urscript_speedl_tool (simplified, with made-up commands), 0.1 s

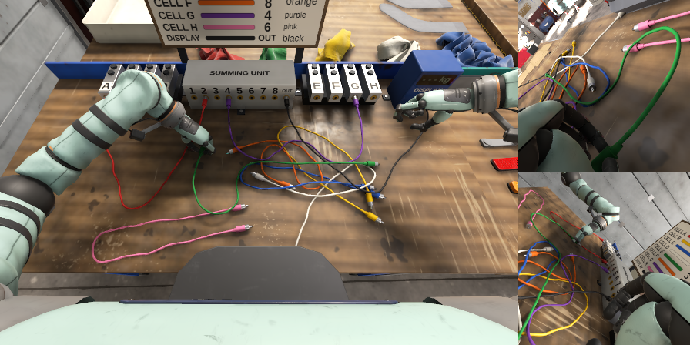R 320 385 317, -28 96 8, -91 -29 29, 14, tips 14 21 91, 14 58 91, 6 36 62. L -150 503 319, -1 100 1, -97 -1 26, 1, tips 15 -28 90, 16 -48 92, 6 -36 54. Base. Head 0 57. Camera 529, 0 89 46, 100 0 0

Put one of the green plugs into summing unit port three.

right: speedl(in_tool([0.002, 0.004, 0.003, 0.00, 0.00, 0.00]), a=5)
right: rq_move(213)
right: set_thumb([0.000, 0.000, 0.000])
right: set_index([0.000, 0.000, 0.000])
right: set_middle([0.000, 0.000, 0.000])
left: speedl(in_tool([-0.166, -0.023, -0.127, -0.21, 0.01, -0.60]), a=5)
left: rq_move(255)
left: set_thumb([0.000, 0.000, 0.000])
left: set_index([0.000, 0.000, 0.000])
left: set_middle([0.000, 0.000, 0.000])
set_base([0.000, 0.000, 0.00])
set_head([0.00, 0.00])
